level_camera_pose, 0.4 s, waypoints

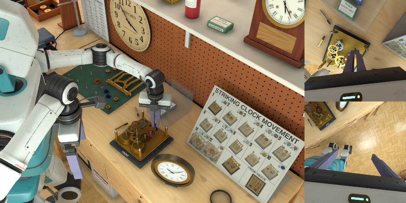R -222 787 582, 0 100 0, 10 0 -100, 128. L 0 1089 969, 0 100 0, 99 0 -14, 8. Base. Camera 1199, -1 70 71, 100 1 0
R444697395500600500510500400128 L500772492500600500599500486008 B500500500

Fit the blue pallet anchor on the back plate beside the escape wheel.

L500775492500600500599500486000
